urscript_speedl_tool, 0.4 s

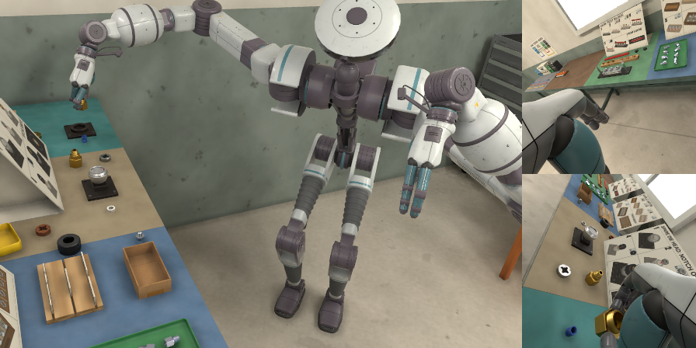R -573 738 1591, -24 97 -1, 0 0 -100, 18, tips 24 31 133, 26 84 135, 9 56 79. L 396 594 949, 0 100 0, 34 0 94, 119, tips 21 14 152, 30 -130 154, 6 -130 154. Base. Camera 1675, 4 52 85, 100 -8 0

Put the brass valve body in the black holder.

speedl(in_tool([-0.038, -0.109, 0.151, 0.03, -0.01, 0.05]), a=5) # right
rq_move(249) # right
set_thumb([0.000, 0.000, 0.000]) # right
set_index([0.000, 0.000, 0.000]) # right
set_middle([0.000, 0.000, 0.000]) # right
speedl(in_tool([0.000, 0.000, 0.000, 0.00, 0.00, 0.00]), a=5) # left
rq_move(0) # left
set_thumb([0.000, 0.000, 0.000]) # left
set_index([0.000, 0.000, 0.000]) # left
set_middle([0.000, 0.000, 0.000]) # left
set_base([0.000, 0.000, 0.000])
